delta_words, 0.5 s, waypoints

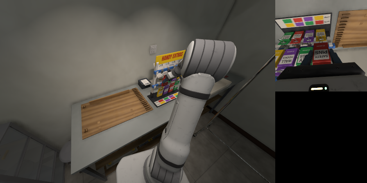R 245 446 643, -24 87 44, -88 0 -47, 57. Base. Head -14 41. Camera 715, 0 66 75, 100 0 0

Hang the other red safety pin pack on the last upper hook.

R left 7 down 2 away 11 tipaway 0 close 3 B500500500
